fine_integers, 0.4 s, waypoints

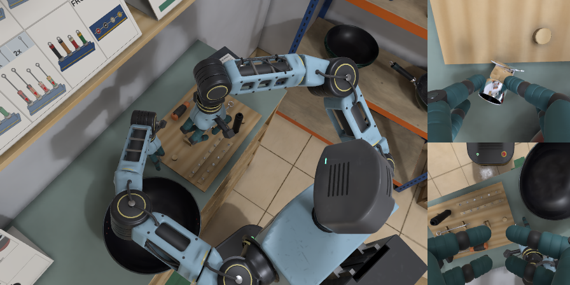R 404 73 370, 0 0 -100, 0 100 0, 13, tips 19 -15 109, 19 15 109, -19 15 109, -19 -15 109. L 568 179 70, -1 3 -100, -96 -28 0, 20, tips 19 13 126, 19 -23 131, -19 -45 135, -19 56 135. Base. Camera 105 348 1090, 32 -34 -88, -60 -80 9
40409,7305,37013,-6,-31400,26,1294,1857,-1462,10881,1857,1452,10916,-1857,1452,10916,-1857,-1452,10916,56815,17929,6973,-24982,18767,398,2007,1857,1322,12648,1857,-2306,13085,-1857,-4469,13544,-1857,5605,13497,0,0,0

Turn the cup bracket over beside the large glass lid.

40406,7285,37009,-6,-31402,28,1286,1857,-1425,10872,1857,1488,10896,-1857,1488,10896,-1857,-1488,10896,56126,20346,4741,-24473,18376,1533,2097,1857,1975,13198,1857,-1858,13003,-1857,-3869,13444,-1857,4905,13547,4,-11,0
